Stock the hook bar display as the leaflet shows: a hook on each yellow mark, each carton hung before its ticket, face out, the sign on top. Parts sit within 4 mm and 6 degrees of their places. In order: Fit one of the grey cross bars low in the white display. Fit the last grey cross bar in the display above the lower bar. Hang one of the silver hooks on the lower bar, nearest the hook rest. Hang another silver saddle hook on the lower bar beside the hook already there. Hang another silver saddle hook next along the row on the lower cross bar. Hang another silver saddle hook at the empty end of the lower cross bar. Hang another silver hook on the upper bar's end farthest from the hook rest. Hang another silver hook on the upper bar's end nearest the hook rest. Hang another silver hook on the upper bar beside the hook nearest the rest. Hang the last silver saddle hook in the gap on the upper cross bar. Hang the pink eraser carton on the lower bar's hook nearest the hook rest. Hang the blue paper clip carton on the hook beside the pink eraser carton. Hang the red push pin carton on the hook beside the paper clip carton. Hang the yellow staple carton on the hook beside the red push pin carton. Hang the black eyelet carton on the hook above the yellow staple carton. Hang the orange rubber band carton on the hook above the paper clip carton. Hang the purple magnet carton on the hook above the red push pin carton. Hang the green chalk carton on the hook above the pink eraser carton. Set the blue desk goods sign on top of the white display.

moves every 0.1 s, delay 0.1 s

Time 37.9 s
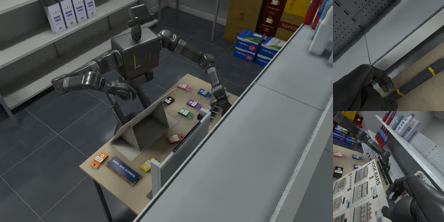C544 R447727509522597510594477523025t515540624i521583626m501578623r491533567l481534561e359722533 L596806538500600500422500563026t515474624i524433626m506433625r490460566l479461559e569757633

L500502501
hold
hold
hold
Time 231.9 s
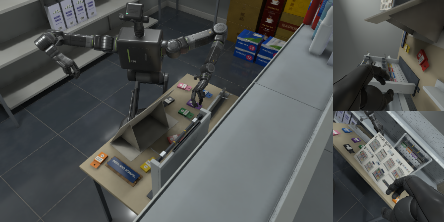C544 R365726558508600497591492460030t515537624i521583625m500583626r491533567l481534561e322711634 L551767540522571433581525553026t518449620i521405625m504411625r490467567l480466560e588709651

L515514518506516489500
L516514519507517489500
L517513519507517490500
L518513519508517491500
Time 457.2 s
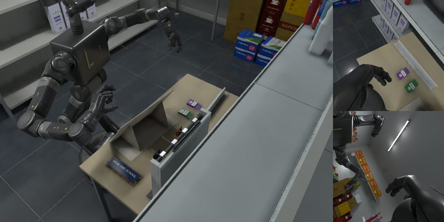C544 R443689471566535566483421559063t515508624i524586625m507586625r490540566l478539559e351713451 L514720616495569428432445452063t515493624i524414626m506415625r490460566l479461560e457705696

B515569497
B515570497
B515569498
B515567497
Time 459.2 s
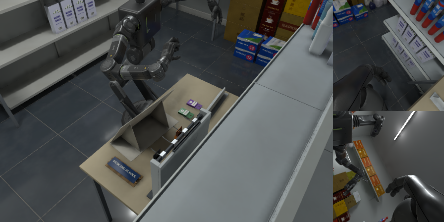C544 R515689566569535564485421560063t515508624i524586625m507586625r490540566l478539559e423713551 L591720709492569428430445455063t515493624i524414626m506415625r490460566l479461560e538705792

B504520499
B504516499
B503512499
B502508500
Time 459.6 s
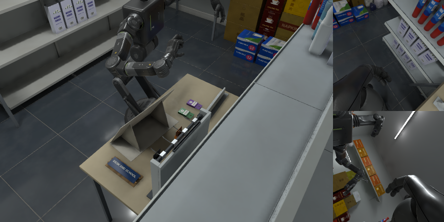C544 R520689572569535563486421560063t515508624i524586625m507586625r490540566l478539559e429713558 L597720715492569428430445455063t515493624i524414626m506415625r490460566l479461560e544705799

hold
hold
hold
hold
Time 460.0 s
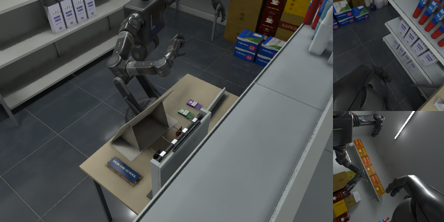C544 R521689573569535563486421560063t515508624i524586625m507586625r490540566l478539559e430713560 L598720716492569428430445455063t515493624i524414626m506415625r490460566l479461560e545705801

hold
hold
R514502503503504500500
R527506505506509501500
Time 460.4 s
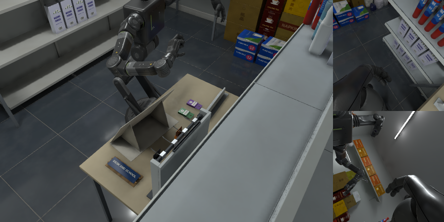C544 R521689573569535563486421559063t515508624i524586625m507586625r490540566l478539559e430713559 L597720716492569428430445455063t515493624i524414626m506415625r490460566l479461560e545705801

R537510507509513503500
R540512508511515505500
R540514508513514507500
R537515507514513508500
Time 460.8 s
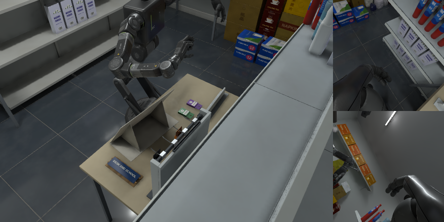C544 R536693575578531555499413550063t515508624i524586625m507586625r490540566l478539559e432717560 L597720716492569428430445455063t515493624i524414626m506415625r490460566l479461560e545705801

R534515506514512509500
R531515505514512510500
R528515505514511511500
R526516505514510512500
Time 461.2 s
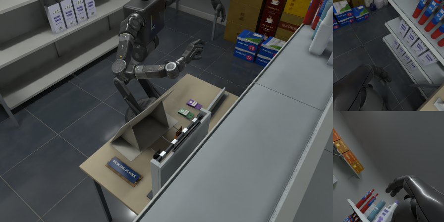C544 R550700577582532548518407531063t515508624i524586625m507586625r490540566l478539559e435721562 L597720716492569428430445455063t515493624i524414626m506415625r490460566l479461560e545705801

R523516505514510512500
R521516504514510512500
R520517504514509513500
R519517504513509513500
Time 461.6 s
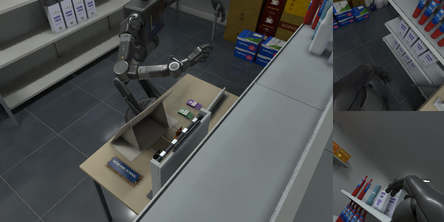C544 R559707579582536544536407509063t515508624i524586625m507586625r490540566l478539559e437724562 L597720716492569428430445455063t515493624i524414626m506415625r490460566l479461560e545705801

R518517504513509513500
R516518503512509514500
R515517503512509514500
R514517502512509514500
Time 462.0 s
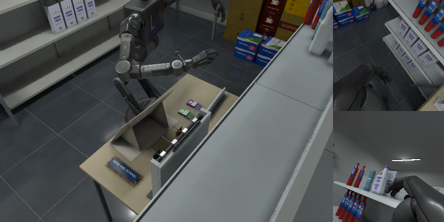C544 R567714580579544542553416488063t515508624i524586625m507586625r490540566l478539559e439722562 L598720716492569428430445455063t515493624i524414626m506415625r490460566l479461560e545705801

R513517503512509514500
R512517503511509515500
R511518502511509515500
R509518501510509515500
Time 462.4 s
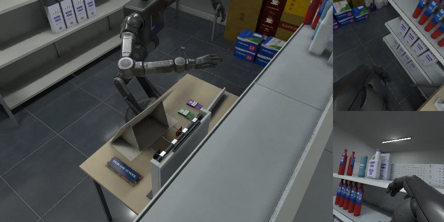C544 R572722581575553540566432468063t515508624i524586625m507586625r490540566l478539559e443716559 L598720716492569428430445455063t515493624i524414626m506415625r490460566l479461560e545705801

R508519502510509515500
R508518502509509516500
R507519502509510516500
R506518502509510516500
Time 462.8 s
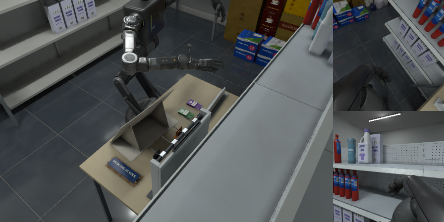C544 R575730582568562539573452451063t515508624i524586625m507586625r490540566l478539559e448707557 L598720716492569428430445455063t515493624i524414626m506415625r490460566l479461560e545705801

R505519503508510516500
R505518502508510516500e519484501
R504519502507510517500e521483502
R503519501507510517500
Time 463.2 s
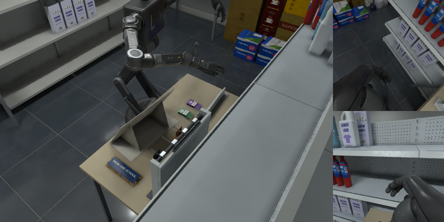C544 R577738583559571539573475436063t515508624i524586625m507586625r490540566l478539559e456700557 L598720716492569428430445455063t515493624i524414626m506415625r490460566l479461560e545705801

R502519502506510517500
R501519501506511516500
R500519502505511516500
R499520501505511517500
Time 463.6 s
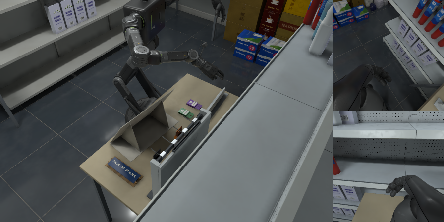C544 R578747583547580538566497425063t515508624i524586625m507586625r490540566l478539559e464696559 L598720716492569428430445455063t515493624i524414626m506415625r490460566l479461560e545705801

R499519501505511517500
R498519501504512517500
R497519501503512516500
R495520501503512516500e523496510
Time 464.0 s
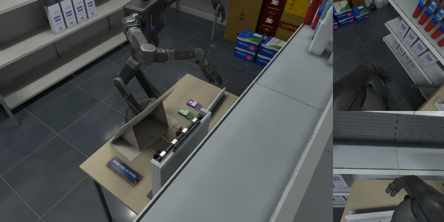C544 R577755584533587537551516416063t515508624i524586625m507586625r490540566l478539559e473695562 L598720716492569428430445455063t515493624i524414626m506415625r490460566l479461560e546705801

R494520501502512516500
R494519501501512516500
R493519501501513516500
R492520500501513517500
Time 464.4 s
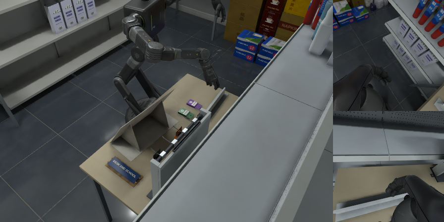C544 R575764584519592535532528409063t515508624i524586625m507586625r490540566l478539559e482695566 L598720716492569428430445455063t515493624i524414626m506415625r490460566l479461560e546705801

R491521500500513516500
R489521501499514516500
R488520501498514515500
R487520500498514515500
